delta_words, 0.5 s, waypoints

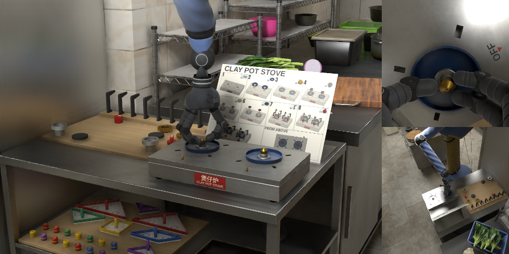R 27 580 1732, -1 100 0, -91 -1 -42, 20, tips 0 -22 159, 15 20 160, -15 20 160. Base. Camera 1450, -1 29 96, 100 2 0

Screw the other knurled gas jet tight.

R left 1 away 2 ccw 55 open 1t500500500i500500500m500500500 B500500500
